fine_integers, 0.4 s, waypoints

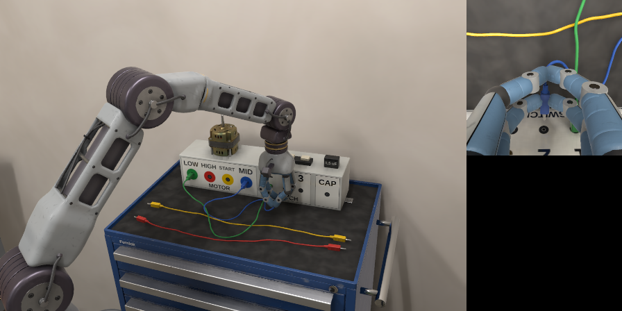R 838 -317 53, -1 0 -100, -3 100 0, 0, tips 18 -1 146, 18 8 148, -18 11 145, -18 -10 145. Camera -199 -690 737, 81 39 -44, 40 -91 -6
83846,-31694,5330,446,-31329,-20,0,1847,-66,14603,1842,776,14762,-1842,1091,14533,-1842,-988,14528

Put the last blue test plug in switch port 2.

85220,-32065,5251,1239,-31319,-8,0,1802,3479,11749,1842,-4337,10085,-1842,-3584,10694,-1842,3617,10727
